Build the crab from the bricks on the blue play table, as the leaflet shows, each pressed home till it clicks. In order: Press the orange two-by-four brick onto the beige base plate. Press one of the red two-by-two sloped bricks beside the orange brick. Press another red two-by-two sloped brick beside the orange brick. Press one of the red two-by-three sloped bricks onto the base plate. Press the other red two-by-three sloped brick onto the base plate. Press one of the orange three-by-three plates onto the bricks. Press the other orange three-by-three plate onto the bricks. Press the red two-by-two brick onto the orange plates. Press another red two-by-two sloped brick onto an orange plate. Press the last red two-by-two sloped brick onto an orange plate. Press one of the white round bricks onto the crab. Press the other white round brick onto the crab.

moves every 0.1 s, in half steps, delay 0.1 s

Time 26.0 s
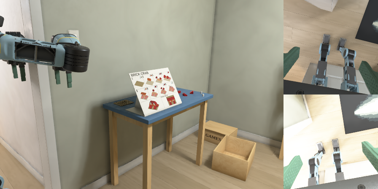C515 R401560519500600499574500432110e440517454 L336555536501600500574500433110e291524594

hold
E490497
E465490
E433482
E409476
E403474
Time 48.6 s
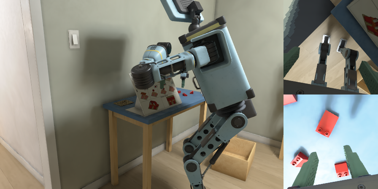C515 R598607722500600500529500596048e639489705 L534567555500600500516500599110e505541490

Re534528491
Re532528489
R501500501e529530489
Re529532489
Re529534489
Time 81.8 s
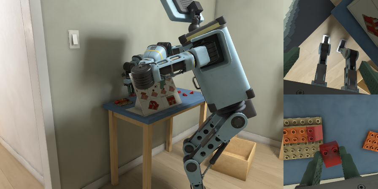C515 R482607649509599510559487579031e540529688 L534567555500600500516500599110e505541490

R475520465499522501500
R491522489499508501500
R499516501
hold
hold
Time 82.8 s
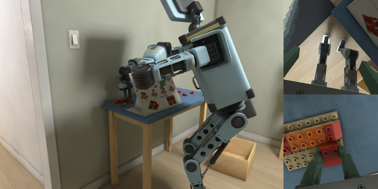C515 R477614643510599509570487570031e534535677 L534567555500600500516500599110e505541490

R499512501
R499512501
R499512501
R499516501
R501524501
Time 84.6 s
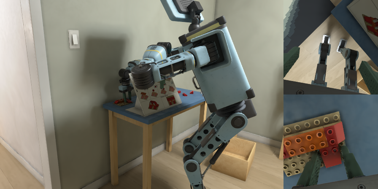C515 R477618643510599509570487570038e534537676 L534567555500600500516500599110e505541490

R509456505
R529456522499502501500
R555474538499504501504e540476565
R579488559499504501500e564480583
R594496570497506500506e582486588
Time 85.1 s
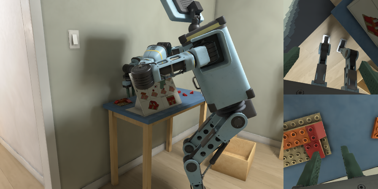C515 R485610649509599508571488569042e539532685 L534567555500600500516500599110e505541490

R601502574496506502500e593486585
R601504574497506503503
R601500574499506501500
R601502574499506501500
R601500574499506501500
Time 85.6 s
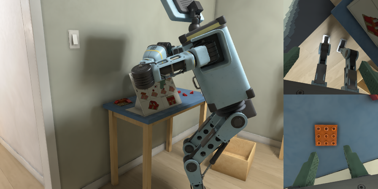C515 R513609670507600506575491565047e565528708 L534567555500600500516500599110e505541489

R601500574499506501500
R601502574499506501500
R599502572497506503500
R602502575497506503500
R601500574499504501500
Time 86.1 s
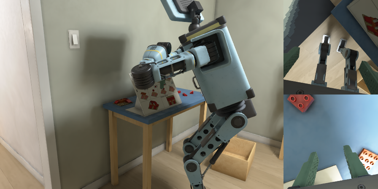C515 R541610690504600503579495561047e599523718 L534567555500600500516500599110e505541489

R602500575499506501500
R601500574499506501500e613470480
R601500574499506501500e604472472
R598502574497506503500e592476466
R598508574497506503500
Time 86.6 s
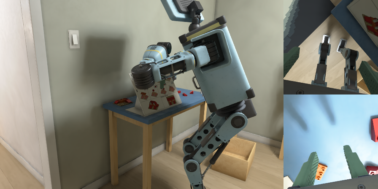C515 R569609710502600501582498557047e630514713 L534567555500600500516500599110e505541489

R594514570499506501500
R574518553
R548522534501502501500
R522514518
hold
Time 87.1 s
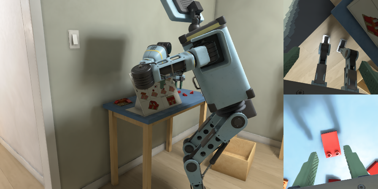C515 R588614725500600500585500553047e644509707 L534567555500600500516500599110e505541490

R500500500
hold
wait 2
R499510499
R497522500
R499526501e492516506
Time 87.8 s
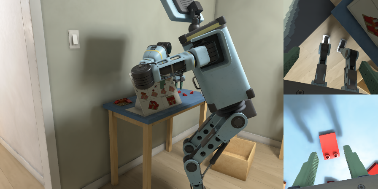C515 R588615725500600500585500553047e644509707 L534567555500600500516500599110e505541490

R500522500e493514504
R500514500e493504504
R500508500
R500504500499502501500
hold
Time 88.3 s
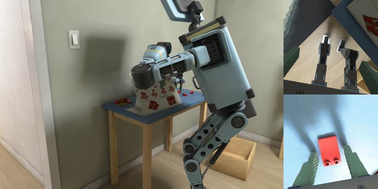C515 R588620725500600500585500553047e641511709 L534567555500600500516500599110e505541490

R500500500500500500500
R500498500500500500460
R500500500500500500460
R500500500500500500460
hold
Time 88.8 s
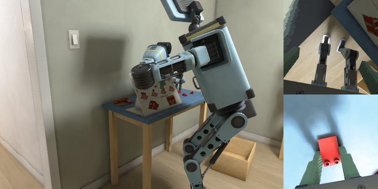C515 R588620725500600500585500553031e641511709 L534567555500600500516500599110e505541490

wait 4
R484472488500486500500
R462446470501468499500
R435440449501446499500
R412452433500430500500e468510516
R402474426500422500500
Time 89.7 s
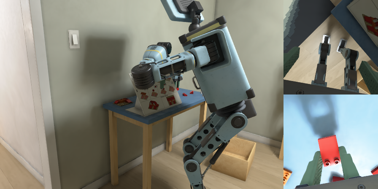C515 R580611719500600500570500571031e641509709 L534567555500600500516500599110e505541490

R399492423500420500500
R398500422500420500500
R398500422500420500500
R398500422500420500500
R399500423500422500500
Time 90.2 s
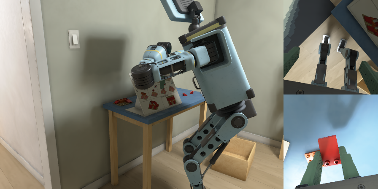C515 R553607698500600500501500600031e619517716 L534567555500600500516500599110e505541490

R399500423500422500500e378530500
R398498422500420500500
R398498422500420500500
R399500421500420500500
R398500422500420503500
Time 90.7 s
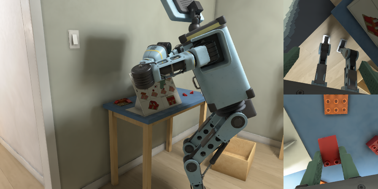C515 R525607676501600500432501573031e585525715 L534567555500600500516500599110e505541490

R399500423499420501500e384510451
R398498422500420500500
R398498422501420501500
R399500423501420501500
R400500425500420500500
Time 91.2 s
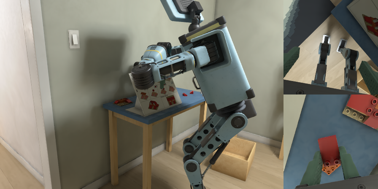C515 R496607655501600500400501505031e554529701 L534567555500600500516500599110e505541490

R399498423499420501500
R402500423500422503500e421504400
R419506437501432501500
R441512455501448501500
R468520478499472501500
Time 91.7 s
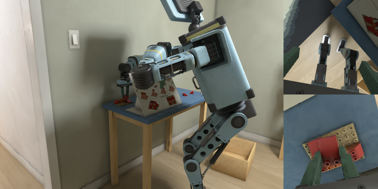C515 R470608635501600500422501438031e532531675 L534567555500600500516500599110e505541490

R489522495
R499516501
R500506500501500501500
hold
hold
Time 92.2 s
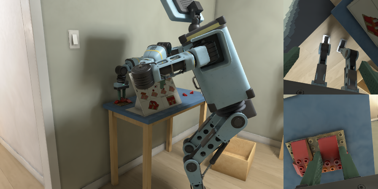C515 R466612632501600500430500429031e529534669 L534567555500600500516500599110e505541490

R499508501
R497516500499500499500
R497518500
R499516501
R499516501
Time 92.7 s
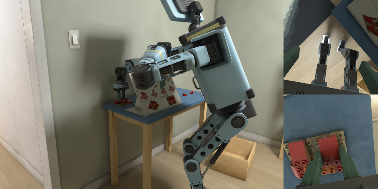C515 R466614632501600500430500429031e529536668 L534567555500600500516500599110e505541490

R499514501
R499512501
R499512501
R500518500
R500522500
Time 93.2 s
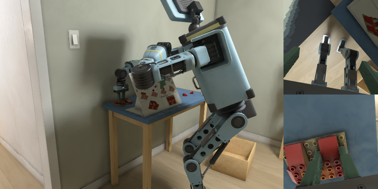C515 R465618632501600500430501429031e529538667 L534567555500600500516500599110e505541490

R501524501
hold
hold
R500510500
R500504500
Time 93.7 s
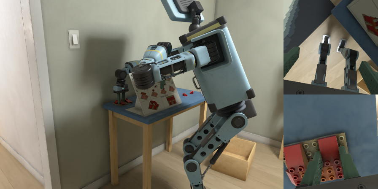C515 R465619632501600500430500429031e529538666 L534567555500600500516500599110e505541490

R500502500
R500500500500500500510
R500500500500500500508
hold
hold
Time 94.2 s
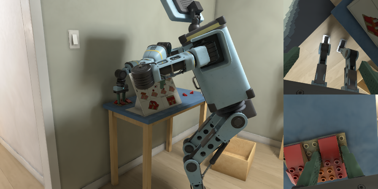C515 R465619632501600500430500429039e529538666 L534567555500600500516500599110e505541490

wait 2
R500488500
R503474500500502500500e500478511
R517454502500510500500
R536442512500518500500
R559458531500528500500
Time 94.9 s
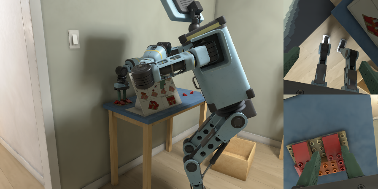C515 R468611632501600500426500432039e530534670 L534567555500600500516500599110e505541490

R576484550499534499508
R582500562499532499500
R581504566499528499516e567490580
R581506569500526500500e568488573
R578506569500524500508e572490566
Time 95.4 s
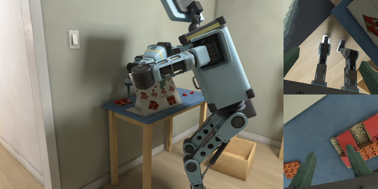C515 R489608647500600499410500456055e544530692 L534567555500600500516500599110e505541490

R577506570499522499500
R577504570499520499500
R580506570501520499500
R578504569501520499500
R578504566500520500500
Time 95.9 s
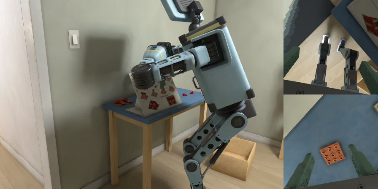C515 R510609667500600499403500475063e566528708 L534567555500600500516500599110e505541489

R579504564500520500500
R584504563501520499500
R585502561501520499500
R588504556500520500500
R590506550500518500500
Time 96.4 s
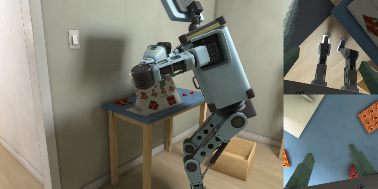C515 R533610684500600500400500494063e593524717 L534567555500600500516500599110e505541489

R594506540500516500500
R597508526500512500500
R589512505501506499500
R579514489e559488490 Le499500499
R553512482500502500500
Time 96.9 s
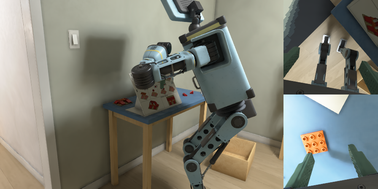C515 R558612691500600500400500505063e617517717 L534567555500600500516500599110e505541489

R528510479
R512506487
R503502497
hold
hold
R500514500
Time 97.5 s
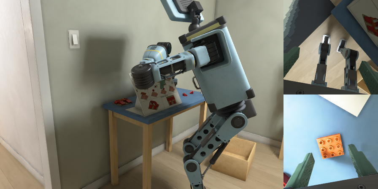C515 R564614687500600500400500506063e622517716 L534567555500600500516500599110e505541490

R500526500
R500530500
R499528501
R500520500
R499512499
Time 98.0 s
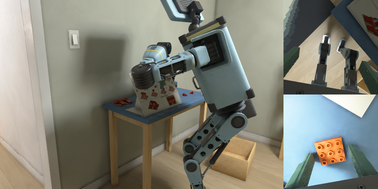C515 R564620688500600500400500506063e619518716 L534567555500600500516500599110e505541490

hold
hold
R500500500500500500460
R500500500500500500460
R500500500500500500460
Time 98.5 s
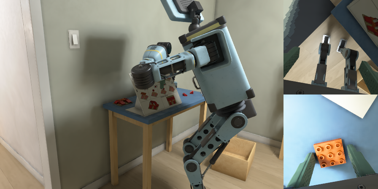C515 R564621687500600500400500506052e617519717 L534567555500600500516500599110e505541490

R500500500500500500460
R500500500500500500490
R500500500500500500490
R500500500500500500490
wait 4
R492496506
R476492513
R449488515500502500500
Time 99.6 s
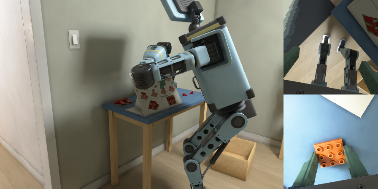C515 R563621688500600500400500506047e617519717 L534567555500600500516500599110e505541490

R425486512500506500500
R409486500500512500500
R402486484500520500500
R399484470500524500500
R403486460500524500500e404514491
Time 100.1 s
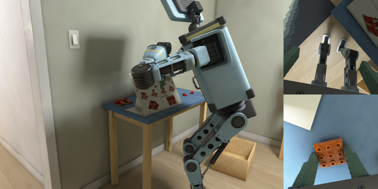C515 R540617688500600500402500518047e603523718 L534567555500600500516500599110e505541490

R405488454500524500500e402514484
R407488450500522500500e405516478
R412492444500520500500e407516473
R412490441500520500500
R412490441500520500500
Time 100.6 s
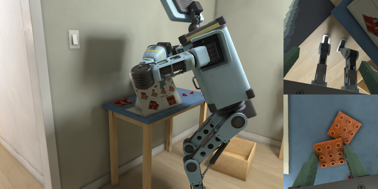C515 R515614674501600500408500538047e576527713 L534567555500600500516500599110e505541490

R414492440500520500500
R416494440500518500500
R416494440500518500500
R415494439501518501500e422506437
R415496439501520501500e425504431
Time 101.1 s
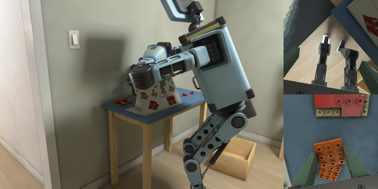C515 R491612658501600500416501555047e553531700 L534567555500600500516500599110e505541490

R414496440500520500500
R415496441500518500500
R421496444499516501500
R428500451499514501500
R448502467
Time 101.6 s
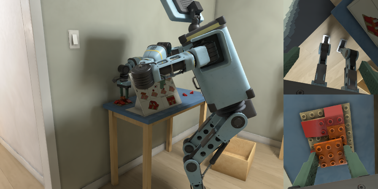C515 R468612642502600500427502568047e534534678 L534567555500600500516500599110e505541490

R470502482501502501500
R486502495
R496502499
hold
hold
R501504501
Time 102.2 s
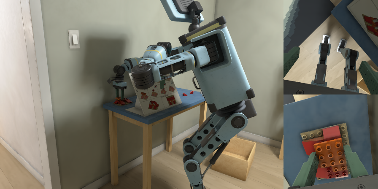C515 R462612638501600500428501570047e529535668 L534567555500600500516500599110e505541490

R500506503
R499508501
R500510500
R500512500
R500512500
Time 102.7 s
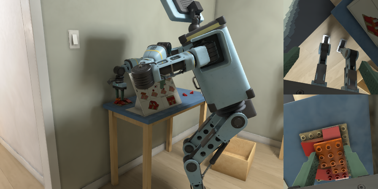C515 R462614638501600500428501570047e529536668 L534567555500600500516500599110e505541490

R500516500501500499500
R500524500
R500526500500500500500
R500524500499500501500
hold
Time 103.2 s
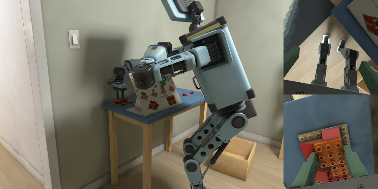C515 R462615638501600501428500570047e529538666 L534567555500600500516500599110e505541490

hold
hold
R500512500
R500504500
R500502500
R500500500500500500510
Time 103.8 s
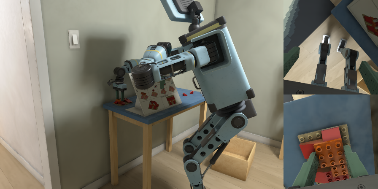C515 R462615638501600501428500570047e529537667 L534567555500600500516500599110e505541490

R500500500500500500508
hold
hold
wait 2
R501482501e500482508
R509464505500502500500
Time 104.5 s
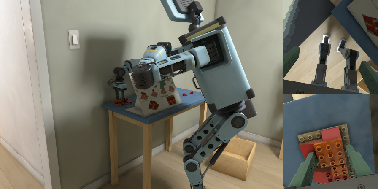C515 R462615638501600501428500570055e529537667 L534567555500600500516500599110e505541490

R529468522500506500500
R555486541499512499503
R577494562500516500500
R592498571500520500500
R601502574499522499503e583486595
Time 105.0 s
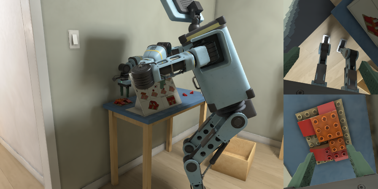C515 R473609647500600501434500575058e537532683 L534567555500600500516500599110e505541490

R601502574497522500506e589484587
R600508575500520500500e591488575
R592516571500518500500e586494560
R574522556499516499500
R549522536500512500500
